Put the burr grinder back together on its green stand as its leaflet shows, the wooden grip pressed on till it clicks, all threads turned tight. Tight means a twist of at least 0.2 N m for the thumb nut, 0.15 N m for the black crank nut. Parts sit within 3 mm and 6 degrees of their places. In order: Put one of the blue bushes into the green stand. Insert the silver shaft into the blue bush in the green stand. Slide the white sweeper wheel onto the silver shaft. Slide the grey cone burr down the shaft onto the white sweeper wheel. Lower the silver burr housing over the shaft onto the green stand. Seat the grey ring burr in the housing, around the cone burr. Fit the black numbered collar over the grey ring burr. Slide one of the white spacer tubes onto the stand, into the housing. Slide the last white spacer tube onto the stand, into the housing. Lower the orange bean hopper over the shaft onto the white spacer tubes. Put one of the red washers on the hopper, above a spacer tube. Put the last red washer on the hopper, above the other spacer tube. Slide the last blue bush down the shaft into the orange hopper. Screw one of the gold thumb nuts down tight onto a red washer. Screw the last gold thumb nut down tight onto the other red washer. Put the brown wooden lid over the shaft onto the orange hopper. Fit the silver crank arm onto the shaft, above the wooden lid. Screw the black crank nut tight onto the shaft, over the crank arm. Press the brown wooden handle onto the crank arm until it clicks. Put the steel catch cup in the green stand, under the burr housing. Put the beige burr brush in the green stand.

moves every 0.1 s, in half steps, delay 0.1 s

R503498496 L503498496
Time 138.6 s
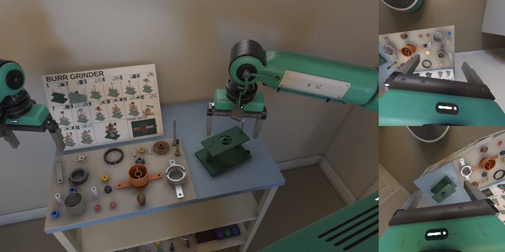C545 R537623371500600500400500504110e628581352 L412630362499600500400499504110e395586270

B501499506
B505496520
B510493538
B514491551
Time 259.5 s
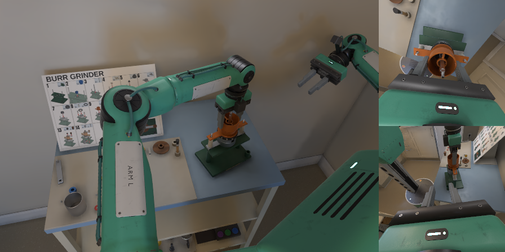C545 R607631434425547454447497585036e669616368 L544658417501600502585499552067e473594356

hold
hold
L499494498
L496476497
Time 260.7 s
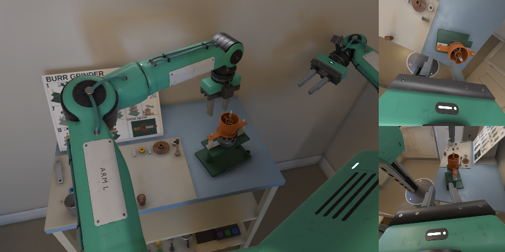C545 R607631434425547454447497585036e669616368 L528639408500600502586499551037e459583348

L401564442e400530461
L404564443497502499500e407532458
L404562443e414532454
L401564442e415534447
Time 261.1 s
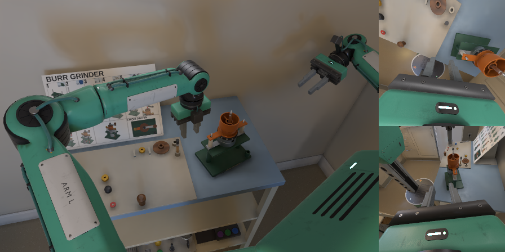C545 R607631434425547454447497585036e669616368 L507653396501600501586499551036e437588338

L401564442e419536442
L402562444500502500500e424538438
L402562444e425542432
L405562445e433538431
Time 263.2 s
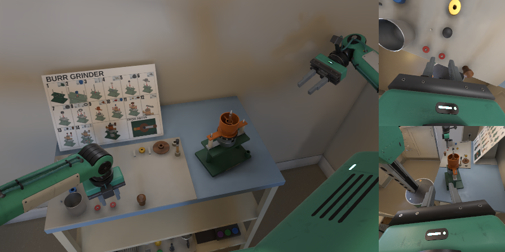C545 R607631434425547454447498585036e669616369 L447694360501600501587499548036e395613286

L499502498
L499518498
L499536498500498500500
L499540498e504504516
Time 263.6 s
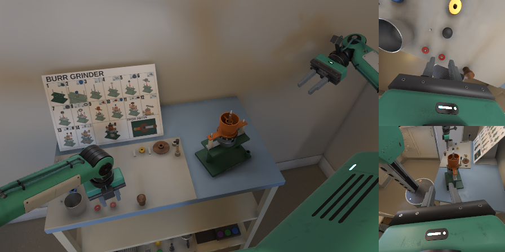C545 R607631434425547454447497585036e669616369 L447697360501600501587499549036e395613287

L499530498e506502517
L502514499e503502510
L501504497
hold
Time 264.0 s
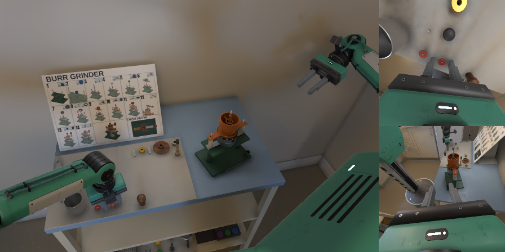C545 R607631434425547454447498585036e669617369 L447703360501600501587499549036e396615289

L501500497500500500465
hold
hold
hold
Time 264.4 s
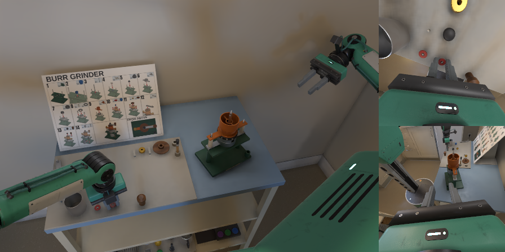C545 R607631434425547454447498585036e669616369 L447703360501600501587499549019e396615289

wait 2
L499476498
L502450499
L508420503
L518400509
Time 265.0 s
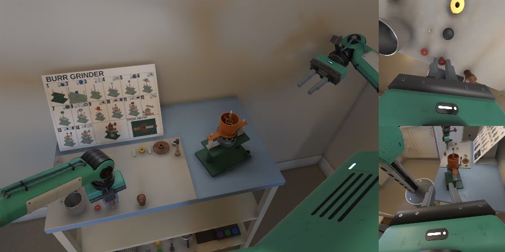C545 R607631434425547454447498585036e669616369 L447698360501600501587499549019e395613287

L539396520e513460529
L561404532e528452560
L581420544e539454581
L592438550e550460594
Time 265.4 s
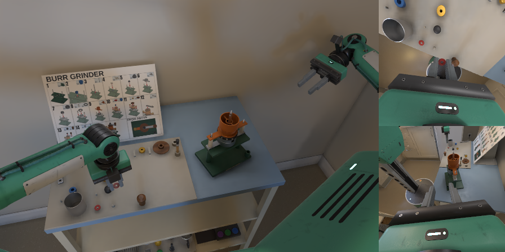C545 R607631434425547454447497585036e669616369 L455676365501600502587499549019e398605292

L600446555e560462600
L601454554e568466598
L604456555e575466594
L604456555
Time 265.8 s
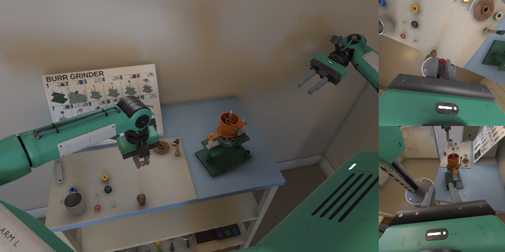C545 R607631434425547454447498585036e669616369 L476664378500600501587499549019e409596313

L602454556
L600456555e588478576
L601456554e594476571
L602456556e599480567
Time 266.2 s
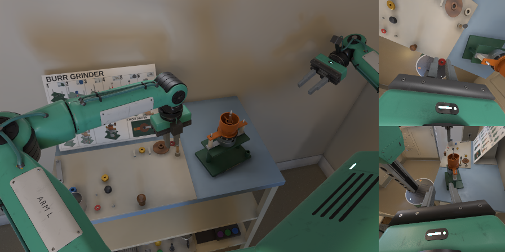C545 R607631434425547454447498585036e669616369 L498655391501600501587499549019e427590331

L600456555e602482560
L601456554
L602454556
L600458555e617494544
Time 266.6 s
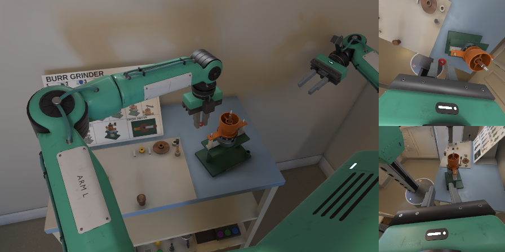C545 R607631434425547454447497585036e669616368 L521645404501600500587499549019e449585344

L602462556e626496537
L602472556e631508532
L600500557e636526530
L592534552e627544525
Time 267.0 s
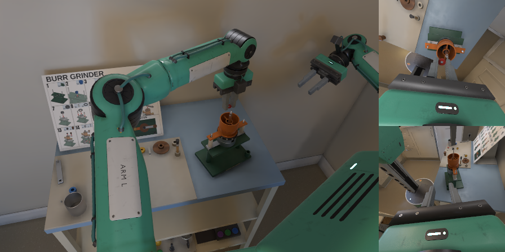C545 R607631434425547454447498585036e669616368 L544638417501600500587499549019e475585353

L564574537e589560520
L536596522e553560516
L512590510
L498564501
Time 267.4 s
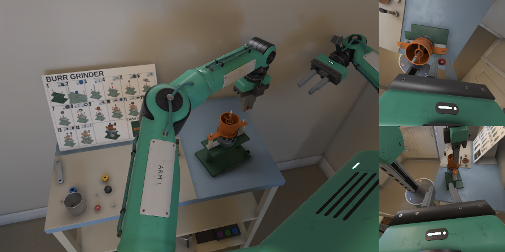C545 R607631434425547454447498585036e669616368 L559652426501600500587499549019e495595357

L496532497
hold
hold
hold
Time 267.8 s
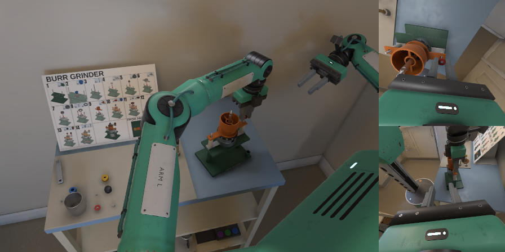C545 R607631434425547454447497585036e669616368 L560661427501600501587499549019e495600359

L496498497
hold
L494498496
hold
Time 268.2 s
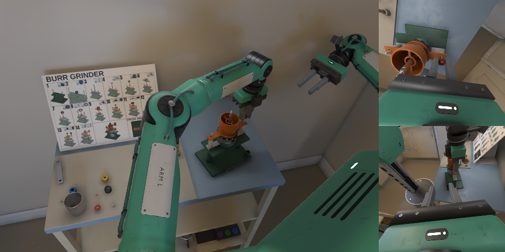C545 R607631434425547454447497585036e669616368 L560661427501600501587499549019e494600359

hold
L496498497
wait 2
L498500496
L500504496500502500500
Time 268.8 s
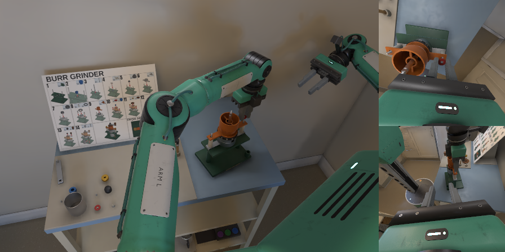C545 R607631434425547454447497585036e669616368 L559661427501600501587499549019e494600359

L500508496
L501510497
L499508498
L498508496
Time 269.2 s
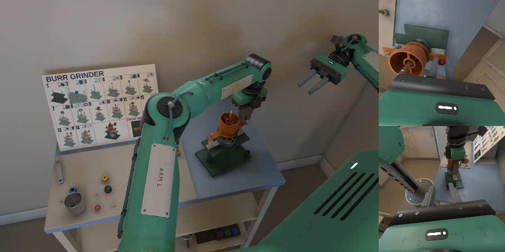C545 R607631434425547454447497585036e669616368 L559663427501600500587499549019e494601359

L498508496
L496510497
L496510497
L496510497
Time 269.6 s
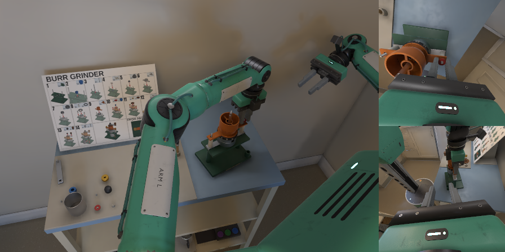C545 R607631434425547454447497585036e669616368 L559665427501600501587499548019e494602359

L498508496
hold
hold
hold
L498498496500500500510
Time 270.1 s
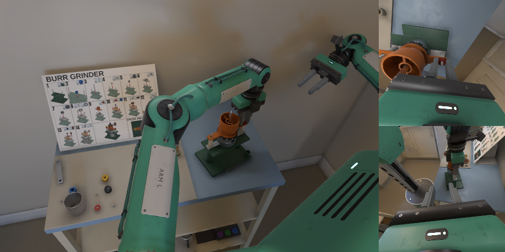C545 R607631434425547454447497585036e669616368 L559667427501600501587499548019e494603359

hold
hold
hold
L496488497
L496468497
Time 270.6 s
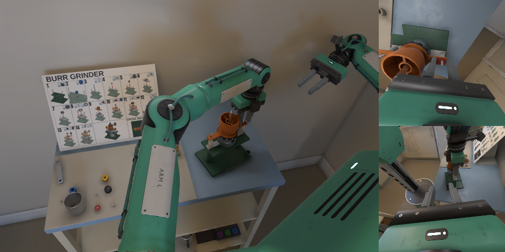C545 R607631434425547454447497585036e669616368 L559667427501600500587499548029e494603359

L497444495e512474496
L497422495e511462490
L486404489e499454489
L465396480e473448487
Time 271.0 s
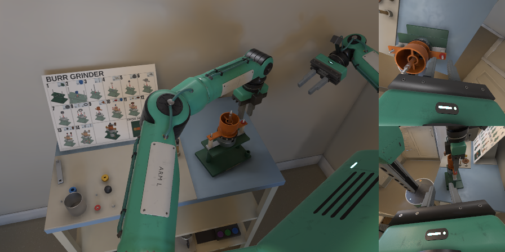C545 R607631434425547454447497585036e669616368 L559656427501600501587499549029e494597358

L438410466500500500506
L413446452
L395482443e381476477
L391514441e381490473
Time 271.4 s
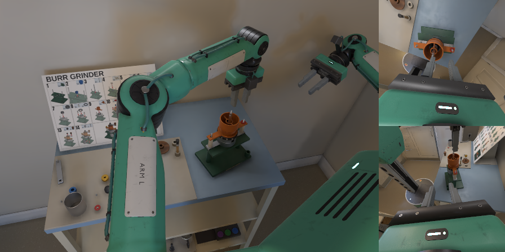C545 R607631434425547454447497585036e669616369 L547638420501600501587499548035e479586354

L393530440e384504469
L396538441e392514467
L394542442e396518463
L395542443e400520457
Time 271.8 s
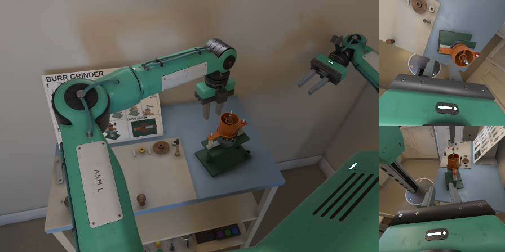C545 R607631434425547454447497585036e669616368 L524643407501600502588498548035e453585346

L395542443e406522451
L394542442e409522445
L394540442
L397540442
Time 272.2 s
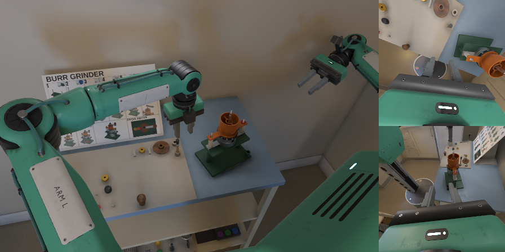C545 R607631434425547454447498585036e669616368 L502652395501600501588498548035e431588334

L395540443
L395540443e429528426
L397540442e432526418
L397538442e437532415
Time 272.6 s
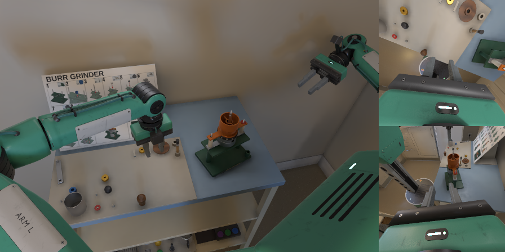C545 R607631434425547454447498585036e669616369 L479661382501600501588498548035e412595317

L395538443e441536411
L395540443e450534411
L398540444
L400544445
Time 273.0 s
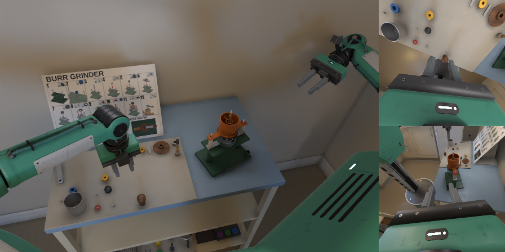C545 R607631434425547454447497585036e669616369 L457670369501600501587499548035e399602296

L409556449
L428576460
L450582472
L475570486e497516495
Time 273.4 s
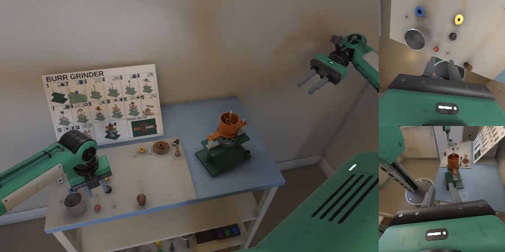C545 R607631434425547454447497585036e669616369 L437683359501600501587499548035e393612278

L493544495501500502500e502504508
L501518497
L502502499
hold
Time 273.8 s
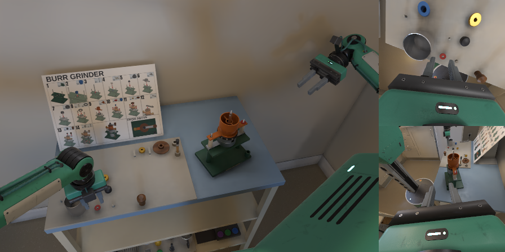C545 R607631434425547454447498585036e669617369 L434695357500600501587499548035e393614276

hold
hold
hold
L504498500
hold
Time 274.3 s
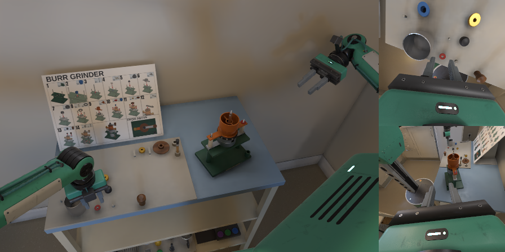C545 R607631434425547454447498585036e669617369 L434694357500600501587499549035e393614276

hold
hold
L501520497
L499538498
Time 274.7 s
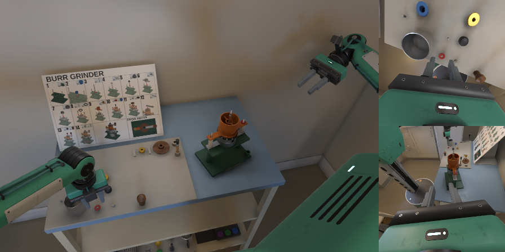C545 R607631434425547454447498585036e669617369 L434695357500600501587499548035e393614277

L499540498
L500530500
L502514499
hold
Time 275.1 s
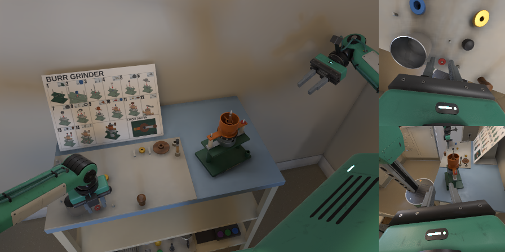C545 R607631434425547454447498585036e669617369 L434703357500600501587500548035e393616279

L501498497
L501498497500498500465
hold
hold
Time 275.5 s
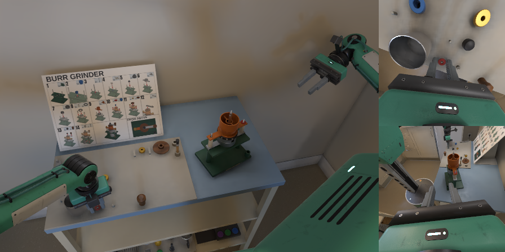C545 R607631434425547454447497585036e669617369 L434703357500600501587500549019e393616279

hold
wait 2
L508482503
L521464510
L550456524
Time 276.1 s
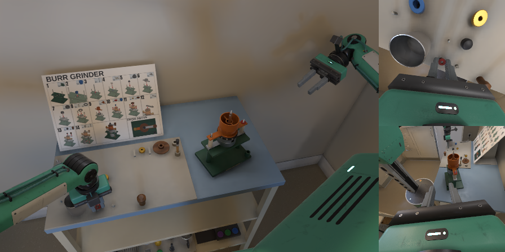C545 R607631434425547454447498585036e669617369 L436701358500600501587499549019e393616279

L577458537e523472576
L593456547
L602452551
L604452550
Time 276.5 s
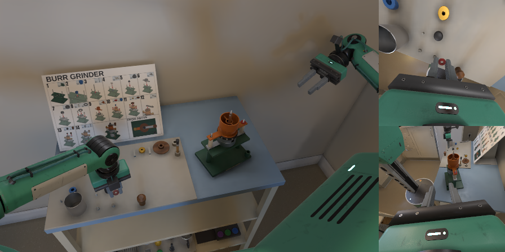C545 R607631434425547454447498585036e669617369 L453691367500600501587500549019e397611293

L604452550e554472598
L604452550e562468596
L601452550e565470588
L601452550e568476582
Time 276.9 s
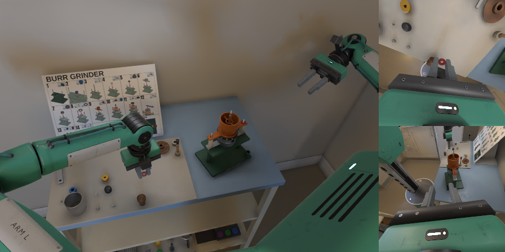C545 R607631434425547454447497585036e669616369 L475681379500600501587500549019e408604314

L602452551e577476582
L602454551e581478576
L602452551e585480571
L601452550e589482565
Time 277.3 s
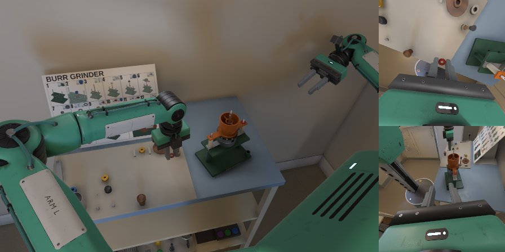C545 R607631434425547454447497585036e669616369 L498671391500600501587499549019e424598332

L601452550e596482561
L600454550e597486554
L596460548e596492548
L574480536e577502537
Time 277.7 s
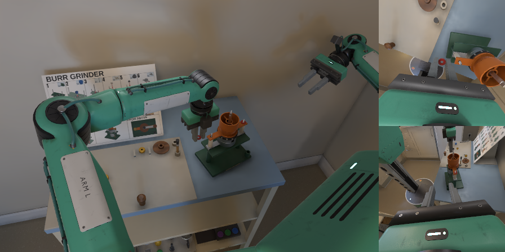C545 R607631434425547454447497585036e669616368 L520661403500600500587499549019e444594345

L545500522e550510524
L518506509
hold
L498498496
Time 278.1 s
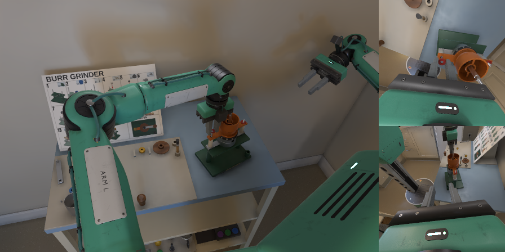C545 R607631434425547454447498585036e669616368 L529661408500600501587499549019e456594350

hold
hold
hold
L496498497
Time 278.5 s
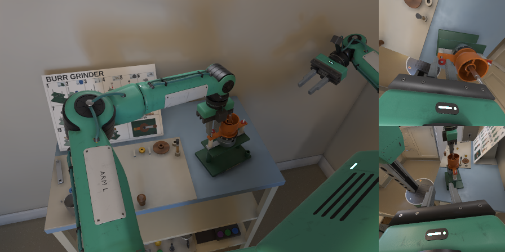C545 R607631434425547454447497585036e669616368 L529660408501600501587499549019e456594350

hold
L496498497
hold
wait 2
L498504496500502500500
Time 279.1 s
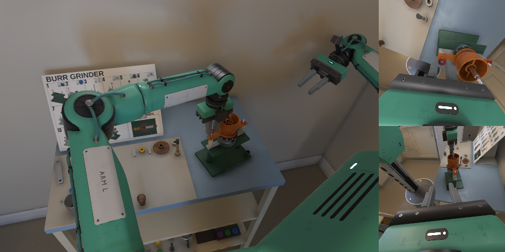C545 R607631434425547454447497585036e669616368 L529660408501600501587499549019e455594350

L498508496
L498510496
L499508498
L499508498
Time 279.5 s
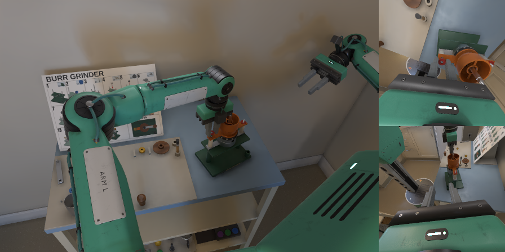C545 R607631434425547454447497585036e669616368 L529662408500600501587499548019e455595351

L498510496
L498510496
L498510496
L498510496
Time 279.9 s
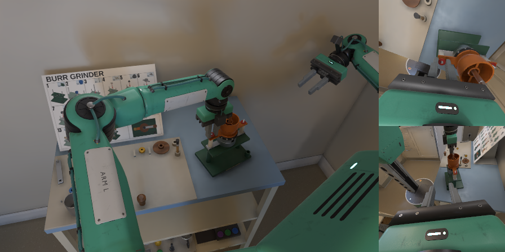C545 R607631434425547454447497585036e669616368 L529665408500600501587499548019e455597351

L498508496
hold
hold
hold
L497498499500500500510
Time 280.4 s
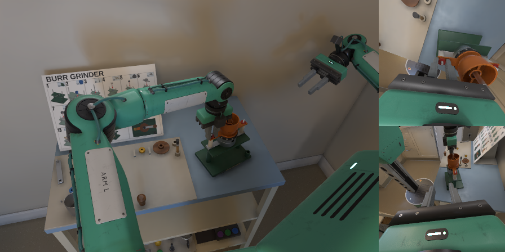C545 R607631434425547454447497585036e669616368 L529666408501600501587499548019e455598351

hold
L498498496
hold
L499488498
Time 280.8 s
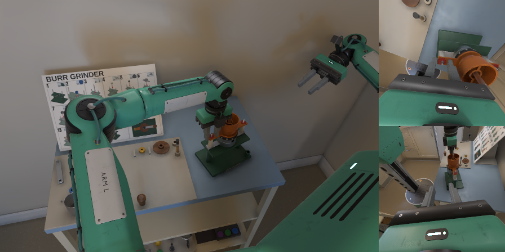C545 R607631434425547454447497585036e669616368 L529666408500600501587499548029e455598351

L499468498
L486458494e494478492
L461466486e471480483
L431488479500500500510e444496474
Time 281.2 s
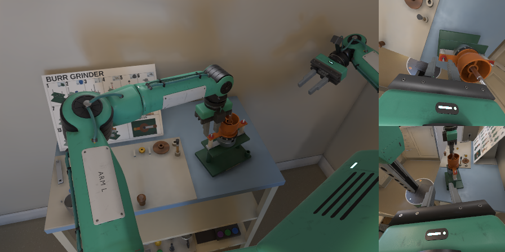C545 R607631434425547454447497585036e669616368 L527660407500600501588499548029e454595350

L403510473e424508465
L390528468e416514458
L389532467e416518453
L391532466e421522450
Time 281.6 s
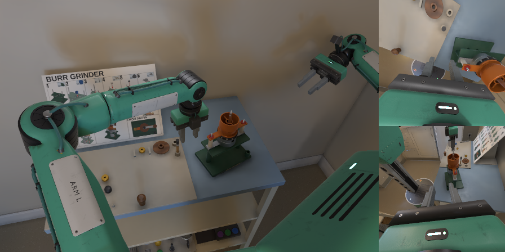C545 R607631434425547454447498585036e669616369 L506664401501600501588499548039e438595342

L389532467e423524445
L389532467e428524442
L390530468e433522440
L389532467e435524434
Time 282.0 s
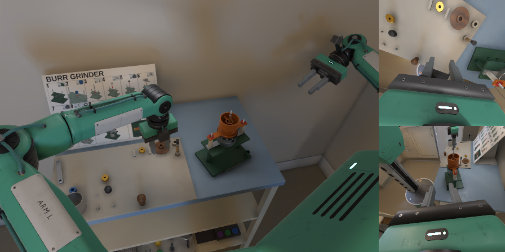C545 R607631434425547454447497585036e669616368 L482671394500600501588499548039e421599328

L390532468e442524435
L389532467e445526431
L389532467e452524432
L392532467e457524432
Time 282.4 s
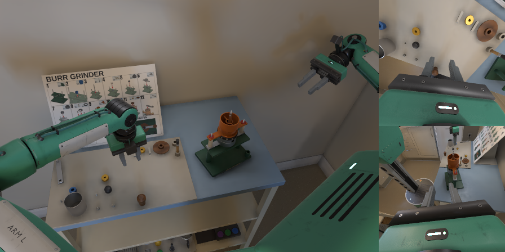C545 R607631434425547454447497585036e669616368 L458678387500600501588499548039e407604313

L390532468e463524436
L390530468e468520438
L390530468e473522442
L394530468e477522446
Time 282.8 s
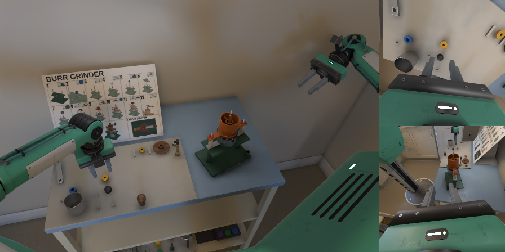C545 R607631434425547454447498585036e669616369 L434686379500600501588499548039e399609297

L394532468e482520451
L410528472e487514457
L431518479
L461508489501500502500
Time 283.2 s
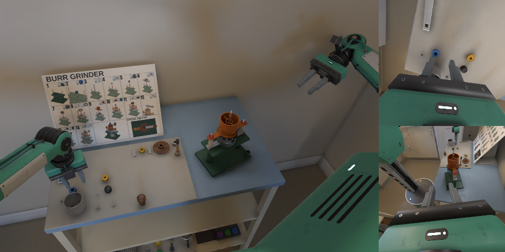C545 R607631434425547454447498585036e669617369 L412693373500600501588499548039e395613285

L486502494
hold
hold
hold
hold
